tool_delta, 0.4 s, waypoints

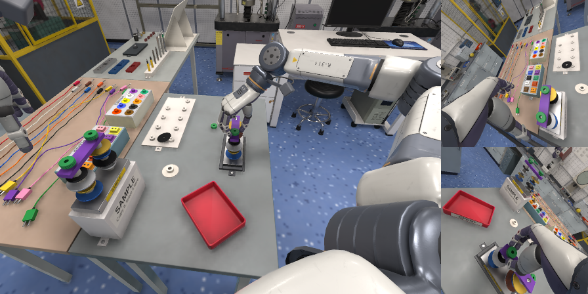R 45 400 481, 0 100 0, -96 0 -29, 26, tips 15 26 124, 24 67 125, 6 67 125, -10 40 66, -21 39 60. L -327 210 267, 0 100 0, 58 0 -81, 96, tips 15 12 123, 21 -106 124, 4 -106 125, -13 -107 122, -28 -104 102. Base. Head -36 45. Camera 538, 0 70 71, 100 0 0

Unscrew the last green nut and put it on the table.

R499500501501500430480t501510498i499495499m500494498r500500498l499500500 L500500500 B500500500
